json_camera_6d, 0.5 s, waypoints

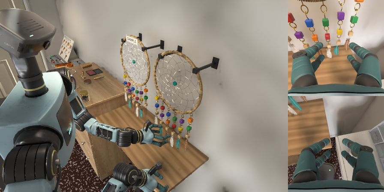R 68 372 738, 58 49 65, 43 49 -76, 29, tips 19 -22 131, 19 23 131, -19 22 131, -19 -22 131. L 97 199 925, 85 3 52, 45 48 -76, 63, tips 19 40 131, 19 -39 131, -19 -39 131, -19 39 131. Base. Camera 874, -1 -84 -54
{"right": {"position": [0.068, 0.372, 0.738], "rotation": [0.687, -0.723, -0.071, 0.432, 0.485, -0.760], "gripper": 0.029, "thumb": [0.019, -0.022, 0.131], "index": [0.019, 0.023, 0.131], "middle": [-0.019, 0.022, 0.131], "ring": [-0.019, -0.022, 0.131]}, "left": {"position": [0.097, 0.199, 0.925], "rotation": [0.275, -0.878, -0.392, 0.447, 0.478, -0.756], "gripper": 0.063, "thumb": [0.019, 0.040, 0.131], "index": [0.019, -0.039, 0.131], "middle": [-0.019, -0.039, 0.131], "ring": [-0.019, 0.039, 0.131]}, "base": [0.000, 0.000, 0.000]}

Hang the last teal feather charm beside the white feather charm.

{"right": {"position": [0.068, 0.372, 0.738], "rotation": [0.688, -0.723, -0.071, 0.432, 0.485, -0.760], "gripper": 0.029, "thumb": [0.019, -0.022, 0.131], "index": [0.019, 0.023, 0.131], "middle": [-0.019, 0.022, 0.131], "ring": [-0.019, -0.022, 0.131]}, "left": {"position": [0.048, 0.145, 0.887], "rotation": [0.182, -0.878, -0.443, 0.456, 0.474, -0.753], "gripper": 0.063, "thumb": [0.019, 0.039, 0.131], "index": [0.019, -0.040, 0.131], "middle": [-0.019, -0.040, 0.131], "ring": [-0.019, 0.039, 0.131]}, "base": [0.000, 0.000, 0.000]}
